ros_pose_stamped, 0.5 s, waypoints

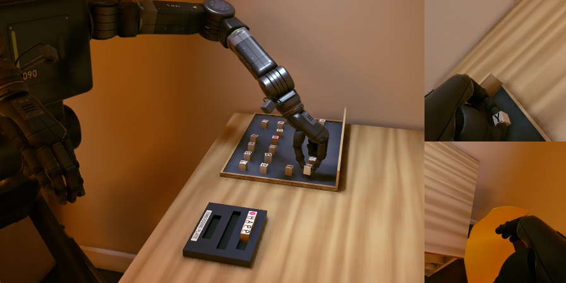R 413 -250 245, 0 0 -100, 100 0 0, 96, tips 15 -12 123, 21 106 124, 4 106 125, -13 107 122, -28 104 102. L 548 405 47, 0 0 -100, -99 -16 0, 4, tips 15 -32 124, 16 -60 125, 6 -44 71, -10 -41 63, -21 -40 57. Base. Camera 1027 -663 619, -54 74 -41, 81 59 0
right_pose: {position: {x: 0.4130, y: -0.2498, z: 0.2448}, orientation: {x: -0.707, y: -0.707, z: 0.002, w: 0.001}}
right_gripper: {position: 0.0960}
right_thumb: {thumb_x: 0.0150, thumb_y: -0.0120, thumb_z: 0.1231}
right_index: {index_x: 0.0211, index_y: 0.1056, index_z: 0.1242}
right_middle: {middle_x: 0.0040, middle_y: 0.1063, middle_z: 0.1253}
right_ring: {ring_x: -0.0125, ring_y: 0.1067, ring_z: 0.1216}
right_little: {little_x: -0.0281, little_y: 0.1044, little_z: 0.1022}
left_pose: {position: {x: 0.5482, y: 0.4048, z: 0.0469}, orientation: {x: 0.760, y: -0.650, z: 0.000, w: 0.001}}
left_gripper: {position: 0.0044}
left_thumb: {thumb_x: 0.0151, thumb_y: -0.0324, thumb_z: 0.1242}
left_index: {index_x: 0.0162, index_y: -0.0599, index_z: 0.1254}
left_middle: {middle_x: 0.0060, middle_y: -0.0436, middle_z: 0.0713}
left_ring: {ring_x: -0.0096, ring_y: -0.0406, ring_z: 0.0628}
left_little: {little_x: -0.0210, little_y: -0.0399, little_z: 0.0566}
base: {forward: 0.0000, left: 0.0000, turn_left: 0.000}

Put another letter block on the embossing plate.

right_pose: {position: {x: 0.4128, y: -0.2501, z: 0.2448}, orientation: {x: -0.707, y: -0.707, z: 0.002, w: 0.000}}
left_pose: {position: {x: 0.5561, y: 0.3000, z: 0.0758}, orientation: {x: 0.781, y: -0.624, z: 0.001, w: 0.001}}
left_gripper: {position: 0.0000}
left_thumb: {thumb_x: 0.0169, thumb_y: -0.0470, thumb_z: 0.1198}
left_index: {index_x: 0.0183, index_y: -0.0448, index_z: 0.1205}
left_middle: {middle_x: 0.0060, middle_y: -0.0438, middle_z: 0.0659}
left_ring: {ring_x: -0.0095, ring_y: -0.0410, ring_z: 0.0576}
left_little: {little_x: -0.0210, little_y: -0.0402, little_z: 0.0529}
base: {forward: 0.0001, left: -0.0002, turn_left: 0.000}
